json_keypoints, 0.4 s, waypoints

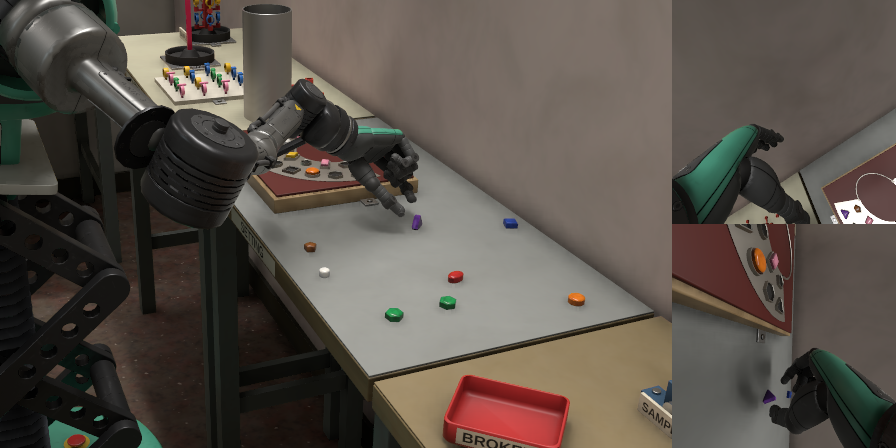R 543 -223 38, 47 -48 -74, 74 68 2, 20, tips 15 23 125, 15 71 125, 7 44 74, -10 41 66, -22 40 59. L 587 119 370, 0 0 -100, -100 0 0, 96, tips 15 12 123, 21 -106 124, 4 -106 125, -13 -107 122, -28 -104 102. Base. Camera -35 -1288 563, 37 83 -42, 92 -39 3
{"right": {"points": [486.7, -165.4, 126.4, 528.1, -237.0, 37.2, 557.5, -210.0, 38.1], "thumb": [14.7, 22.6, 124.5], "index": [15.2, 71.3, 125.3], "middle": [6.6, 43.8, 73.9], "ring": [-9.6, 40.5, 65.8], "little": [-21.6, 39.5, 59.0]}, "left": {"points": [587.2, 118.9, 490.5, 529.1, 118.8, 370.5, 645.1, 118.8, 370.5], "thumb": [15.1, 12.0, 123.1], "index": [21.1, -105.7, 124.2], "middle": [4.0, -106.2, 125.3], "ring": [-12.5, -106.9, 121.5], "little": [-28.1, -104.4, 102.2]}, "base": [0.0, 0.0, 0.000]}

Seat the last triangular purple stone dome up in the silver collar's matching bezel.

{"right": {"points": [486.1, -164.4, 119.4, 529.4, -238.1, 32.9, 558.7, -211.1, 33.7], "thumb": [14.1, 23.3, 124.7], "index": [15.2, 71.3, 125.2], "middle": [6.6, 43.9, 74.0], "ring": [-9.6, 40.5, 65.1], "little": [-21.5, 39.5, 59.1]}, "left": {"points": [586.8, 118.8, 489.7, 528.8, 118.8, 369.7, 644.8, 118.8, 369.7]}, "base": [0.1, -0.6, 0.000]}
